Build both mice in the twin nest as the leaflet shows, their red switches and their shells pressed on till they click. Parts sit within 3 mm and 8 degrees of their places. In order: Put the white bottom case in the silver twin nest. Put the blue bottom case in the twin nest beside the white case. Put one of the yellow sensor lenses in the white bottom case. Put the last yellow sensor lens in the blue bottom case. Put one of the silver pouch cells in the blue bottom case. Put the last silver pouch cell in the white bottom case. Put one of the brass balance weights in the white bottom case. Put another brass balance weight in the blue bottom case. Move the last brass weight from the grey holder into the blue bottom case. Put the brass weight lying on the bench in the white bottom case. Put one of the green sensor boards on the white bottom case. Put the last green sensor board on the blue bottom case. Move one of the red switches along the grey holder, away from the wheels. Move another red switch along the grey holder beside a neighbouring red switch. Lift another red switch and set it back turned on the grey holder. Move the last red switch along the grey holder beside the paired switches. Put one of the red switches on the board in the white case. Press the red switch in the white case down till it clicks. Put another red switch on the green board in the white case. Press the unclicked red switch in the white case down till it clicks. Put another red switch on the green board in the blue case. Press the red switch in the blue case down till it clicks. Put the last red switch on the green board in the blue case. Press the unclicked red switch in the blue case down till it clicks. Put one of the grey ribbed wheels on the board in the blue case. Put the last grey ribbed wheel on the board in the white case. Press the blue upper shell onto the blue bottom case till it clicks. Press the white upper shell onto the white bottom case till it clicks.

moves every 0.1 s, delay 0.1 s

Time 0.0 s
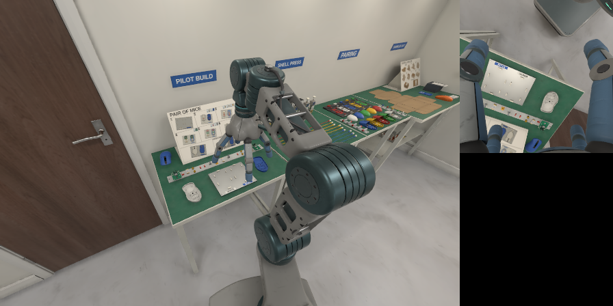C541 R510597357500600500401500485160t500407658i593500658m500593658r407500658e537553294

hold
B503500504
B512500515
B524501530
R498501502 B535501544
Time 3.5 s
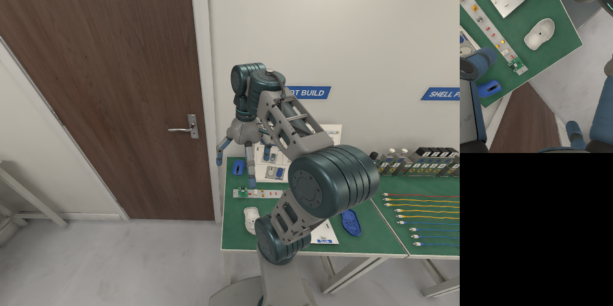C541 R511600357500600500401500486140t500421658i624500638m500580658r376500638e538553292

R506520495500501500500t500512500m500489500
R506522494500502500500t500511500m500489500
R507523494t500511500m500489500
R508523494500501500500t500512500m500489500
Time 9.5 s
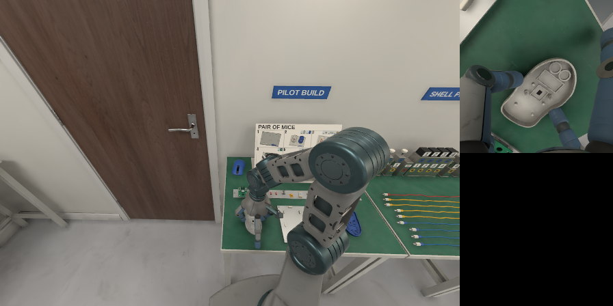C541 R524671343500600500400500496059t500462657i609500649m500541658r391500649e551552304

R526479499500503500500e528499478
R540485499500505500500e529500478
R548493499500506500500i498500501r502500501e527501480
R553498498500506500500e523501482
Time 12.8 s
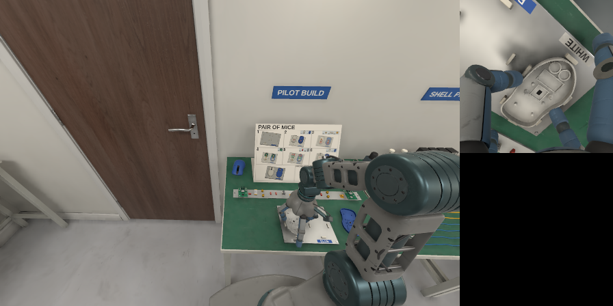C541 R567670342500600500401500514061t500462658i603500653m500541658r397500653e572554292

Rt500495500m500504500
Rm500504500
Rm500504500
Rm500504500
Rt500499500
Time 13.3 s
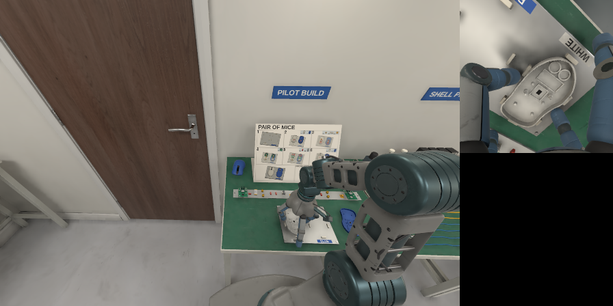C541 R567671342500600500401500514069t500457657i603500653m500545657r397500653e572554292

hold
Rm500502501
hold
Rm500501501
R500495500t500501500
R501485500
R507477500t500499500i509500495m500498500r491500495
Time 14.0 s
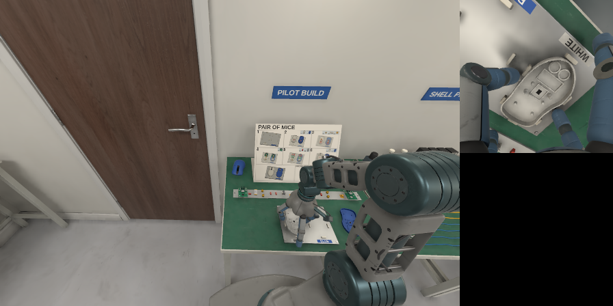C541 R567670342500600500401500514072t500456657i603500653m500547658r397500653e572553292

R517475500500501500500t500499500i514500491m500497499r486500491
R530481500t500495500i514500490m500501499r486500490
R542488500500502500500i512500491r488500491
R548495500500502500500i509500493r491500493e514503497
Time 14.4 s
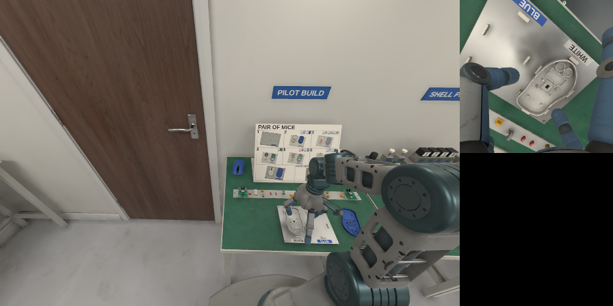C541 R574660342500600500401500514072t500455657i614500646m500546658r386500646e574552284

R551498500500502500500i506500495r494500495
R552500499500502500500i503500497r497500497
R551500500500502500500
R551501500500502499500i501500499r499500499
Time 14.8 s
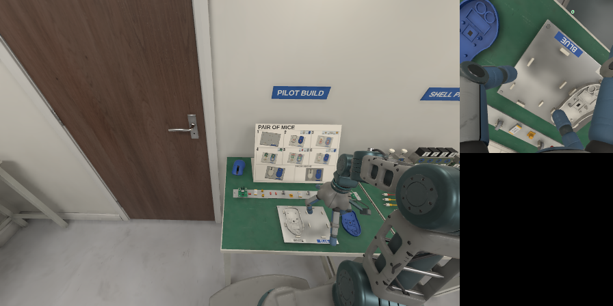C541 R595659342499600500402499517078t500452657i623500639m500548657r377500639e580554284

R552501500500503499500
R547501500
R540502500500502499500
R531505499
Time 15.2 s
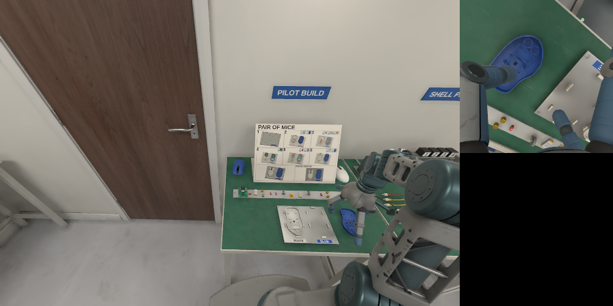C541 R617659342499600500402499520078t500452657i624500639m500548657r376500639e588557288

R521508500
R512507501
hold
R501500500
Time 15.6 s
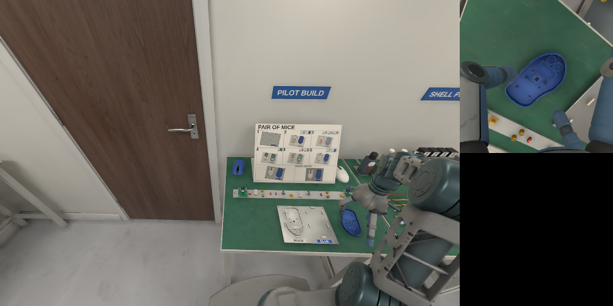C541 R627662342500600499402500521078t500452657i624500639m500548657r376500639e593559291

hold
hold
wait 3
R499509500
R499518501
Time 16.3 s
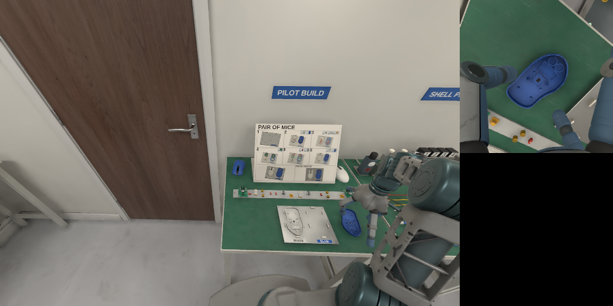C541 R627662342500600500402500522078t500452657i624500639m500548657r376500639e593559291

R500522501
R500521500
R500516499
R500510500
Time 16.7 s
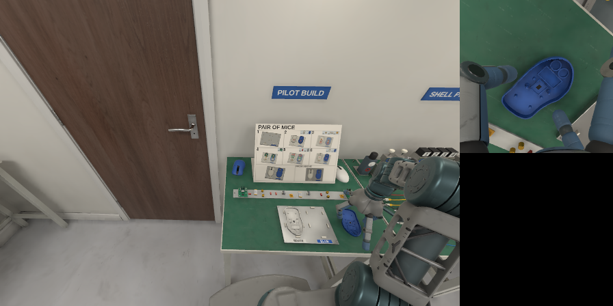C541 R627670342500600499402500521078t500452657i624500638m500548657r376500638e595561295

R499505500
hold
hold
hold
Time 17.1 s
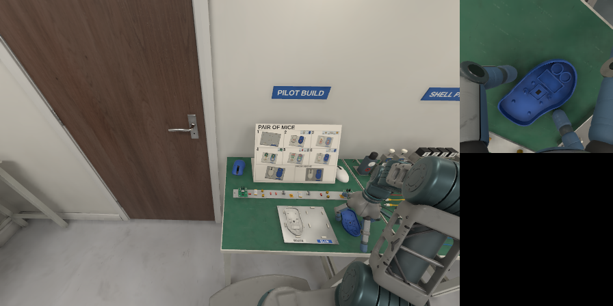C541 R627673342500600500402500522078t500452657i624500638m500548657r376500638e596562296

Rt500505500m500495500
hold
Rt500505500
Rt500505500m500495500
Rt500505500
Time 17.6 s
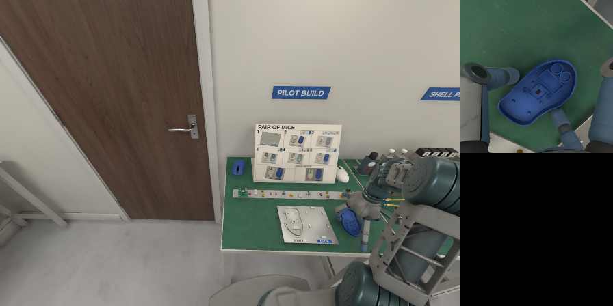C541 R627673342500600500402500521069t500456657i624500638m500544657r376500638e596562296

Rt500505500m500496500
Rt500505500m500496500
R500501500t500502500m500498500
Rt500504498i498500502m500493498r502500502
Rt500505498i494500505m500491498r506500505
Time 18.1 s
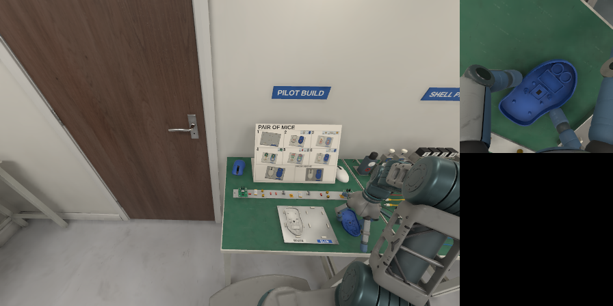C541 R627673342500600500402500521062t500460658i624500639m500542658r376500638e596562296

Ri493500506m500490498r507500506
Rt500505499i493500506m500491498r507500506
Ri493500505r507500505
Ri493500505r507500505
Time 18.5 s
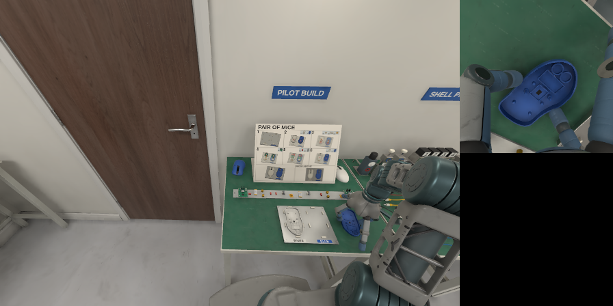C541 R627673342500600500402500521060t500461657i616500645m500541657r384500645e596562296

hold
R499494500i494500504r506500504
R496484500500499500500
R484478500500497500500i495500503r505500503
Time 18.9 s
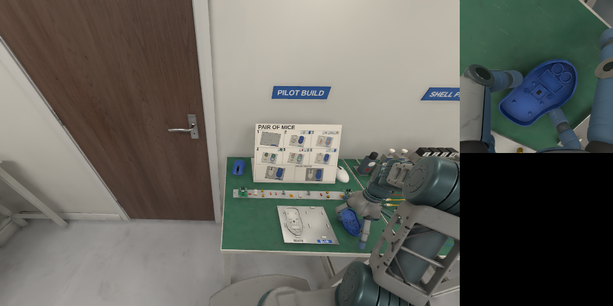C541 R627671342500600500402500521060t500461657i609500650m500541657r391500650e595562295

R469480500500496500500
R456487499500494500500
R448494499500493500500i497500501r503500501e478492486
R448499499500493500500
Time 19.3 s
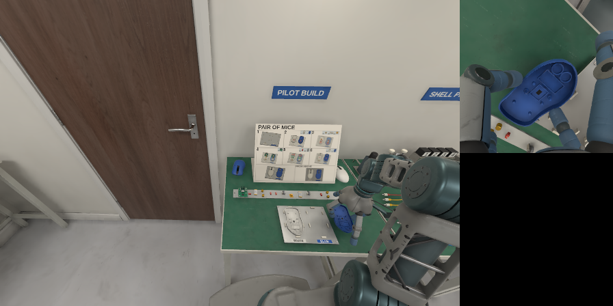C541 R612664342500600500401500514060t500461657i606500652m500541657r394500652e588557290

R453502499500494501500i497500501r503500501
R463505500500495501500
R474508500499496501500
R485507500
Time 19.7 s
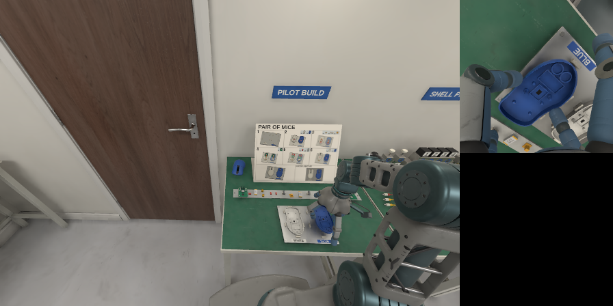C541 R594665341501600500400500506060t500461657i602500653m500541657r398500653e581555287

hold
hold
hold
hold
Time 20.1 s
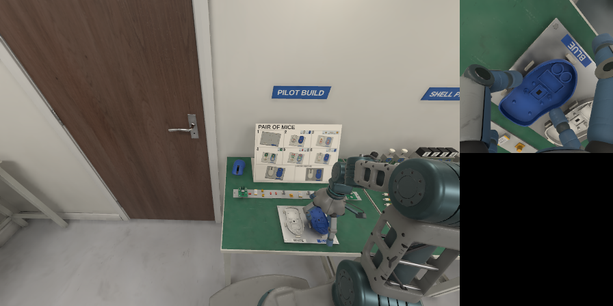C541 R592667342500600500400500505060t500461657i602500653m500541657r398500653e580555288

hold
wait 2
R500502500
R499503500500499500500
R499504500
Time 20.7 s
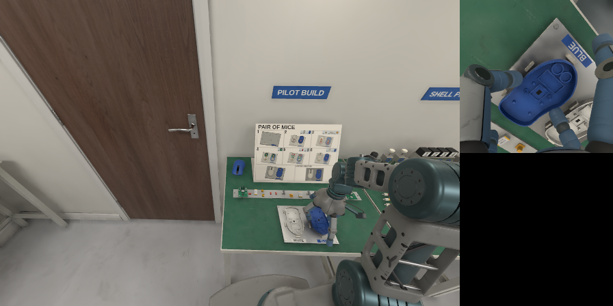C541 R592667342500600500400500505060t500461657i602500653m500541657r398500653e580555288

R499504500
R500504500
R500505500
R500505500
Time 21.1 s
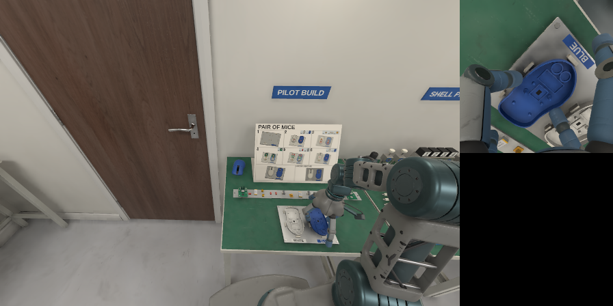C541 R591669342500600500400500504060t500461657i602500653m500541657r398500653e580555290

R500504500
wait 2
Rt500503499m500493498
Rt500501500m500498500
Rt500499500m500501500
Rt500497500m500503500
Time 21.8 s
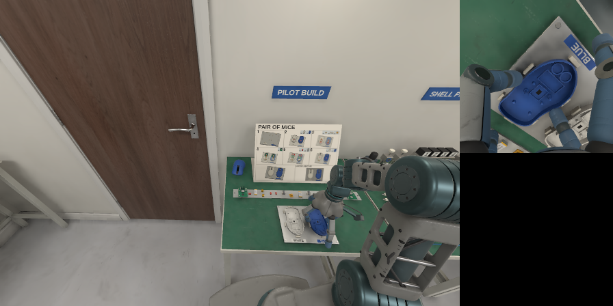C541 R591670342500600500400500504063t500460657i602500653m500542658r398500653e580555291

R500501500t500497500m500504500
Rm500503500
Rt500498500
Rt500498500
Rt500498500m500502500
Rt500498500
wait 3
R500492500
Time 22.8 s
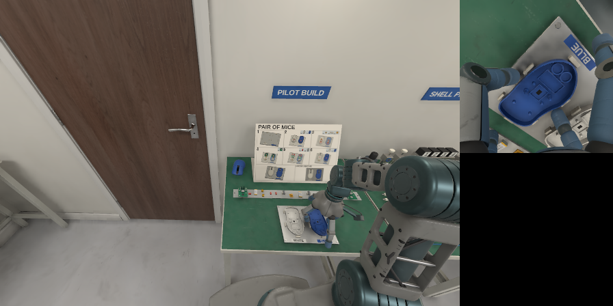C541 R591670342500600500400500504069t500456657i602500653m500545657r398500653e580555291

R500483501500502500500
R497477506501508500500i510500494m500499500r490500494
R494477512500515500500t500505500i522500485m500495500r478500485
R490482520500524500500t500511500m500488500
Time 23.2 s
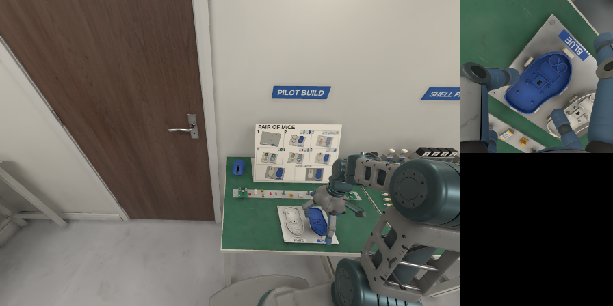C541 R591663343500600501401500512070t500456657i607500651m500545657r393500651e579554287

R487488526500532500500t500511500m500489500
R485494529499537500500t500511500m500488500
R485497530499539500500t500511500m500488500
R485499531500540500500t500511500m500488500
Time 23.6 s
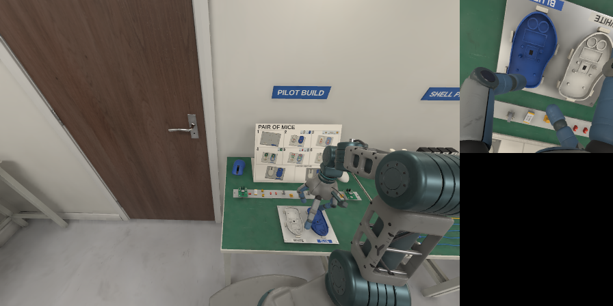C541 R585658354500600500418500557043t500470657i623500639m500532657r377500639e576554293

R485500530501540500500t500510500m500488500
R485501530501538500500t500501500i499500501m500498499r501500501e495506525
R485502529500537500500t500503500i500500499m500496500r500500499
R487504524500532500500t500501500i499500501m500498500r501500501
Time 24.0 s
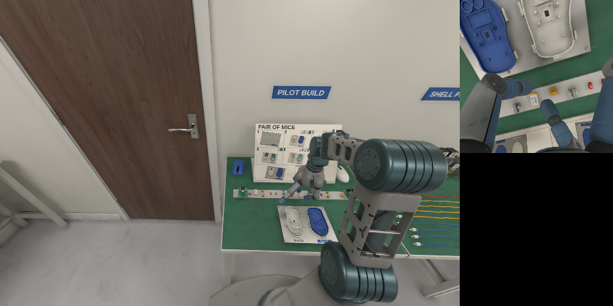C541 R579659367500600500463500593024t500479657i623500639m500522657r377500639e574556304

R489507520501526500500i498500502m500498500r502500502
R494509513501517500500i501500500r499500500
R497510507500509500500t500501500i499500501m500499500r501500501
R499506503500504500500i501500499r499500499
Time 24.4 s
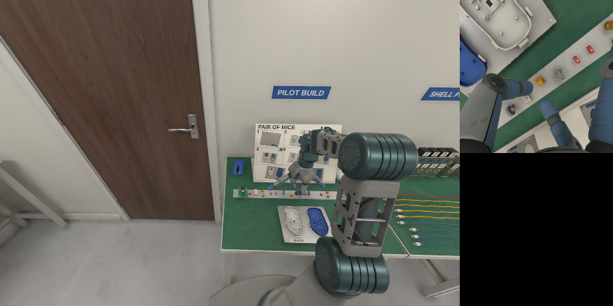C541 R575662374500600499496501600020t500480657i623500639m500520657r377500639e571558313

Ri499500500m500499500r501500500
R500500499i499500500m500499500r501500500
Ri500500499r500500499
R499502500i500500501m500499500r500500501
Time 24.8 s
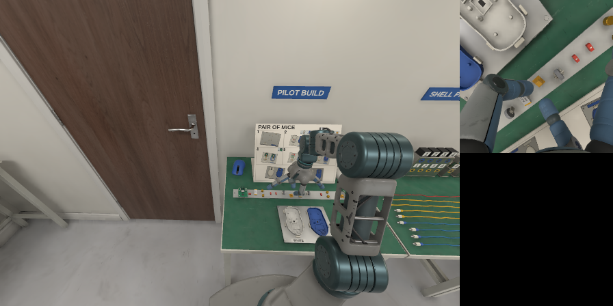C541 R575663375500600500498500600018t500481657i622500640m500519657r378500640e571559315

R498510500501499500500t500501500
R496519501501498500500i501500499r499500499
R497520501
R499516500
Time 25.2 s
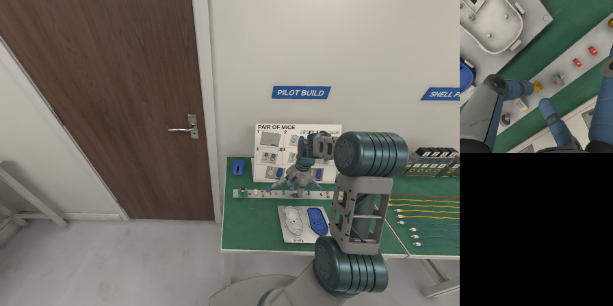C541 R573668375500600500496500600017t500482657i623500639m500518657r377500639e571560316

R500508499t500499500i501500499m500501500r499500499
hold
hold
hold
Rt500504500m500496500
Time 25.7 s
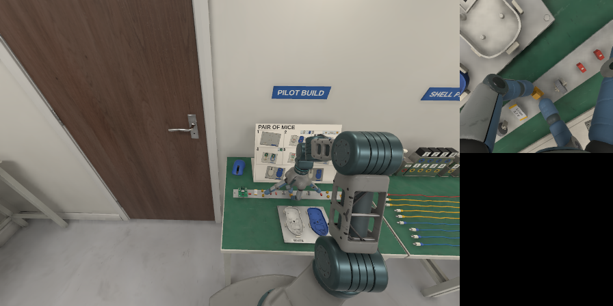C541 R573671375500600500496500600019t500481657i624500638m500519657r376500638e570561319

hold
Rt500504500m500496500
Rt500504500m500496500
Rt500504500m500496500
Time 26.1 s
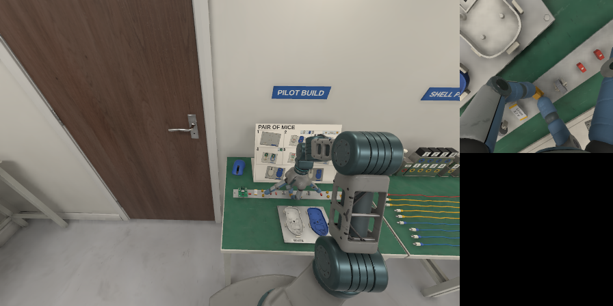C541 R573671375500600500496500600011t500485657i624500638m500515657r376500638e571561319

Rt500504500m500496500
Rt500501500m500499500
Ri499500501m500499499r501500501
hold
Ri498500502m500498499r502500502
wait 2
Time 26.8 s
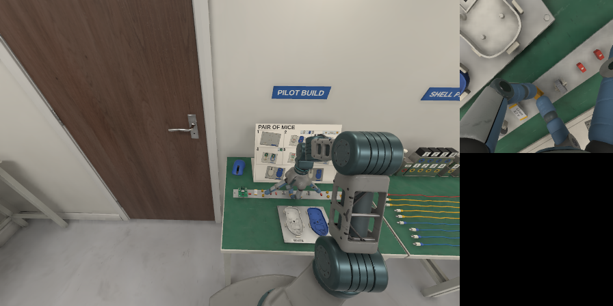C541 R573671375500600500496500600006t500488658i622500640m500513657r378500640e571561318

R500489500
R499477497t500501499
R497474486499501500500
R495477473499502500500
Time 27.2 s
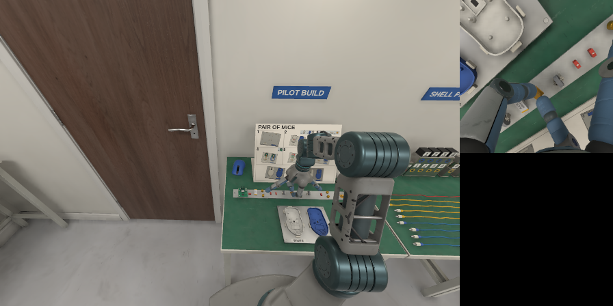C541 R573665374500600501496499600006t500488657i622500640m500513658r378500640e570559316

R493485461500502500500
R490493452500502500500
R489499450499503501500
R490502453499503501500
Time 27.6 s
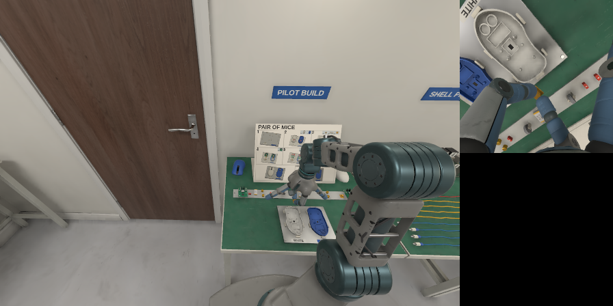C541 R570660356501600501500499600006t500488657i622500640m500513658r378500640e570554299

R493507461499502500500
R495511472499502500500e506500483
R496515485e506502497
R499516494e503502507
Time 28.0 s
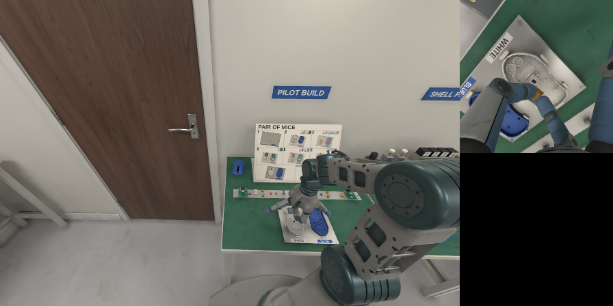C541 R567663342501600500503500600006t500488657i622500640m500513658r378500640e571552286

R499511499
hold
hold
hold
